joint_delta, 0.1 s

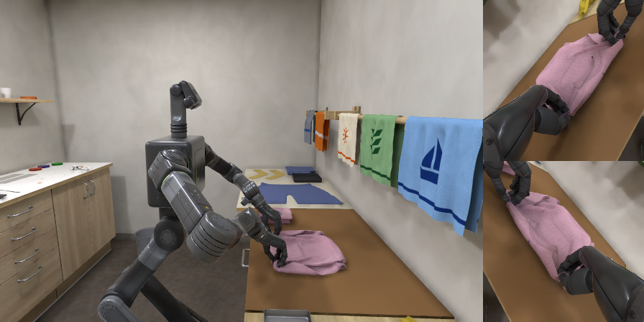R joints 58 52 -93 126 -162 58 -112, 372 -122 824, 5 3 -100, 91 42 6, 0, tips 14 50 120, 23 58 126, 3 58 126, -13 52 122, -28 54 109. L joints 41 51 -74 126 20 -62 54, 374 121 824, 5 -2 -100, -90 43 -6, 0, tips 17 -43 123, 21 -58 125, 5 -57 125, -12 -53 122, -28 -55 109. Torso joints 322. Base. Camera 310 -1133 1390, -6 98 -18, 100 5 -1

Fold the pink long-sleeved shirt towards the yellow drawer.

R496500498502496503501500t501488504i498500500m501500499r500507500l500507500 L494503499502493503503507t498508501i500499500m499498500r500493500l500493500 B500500500
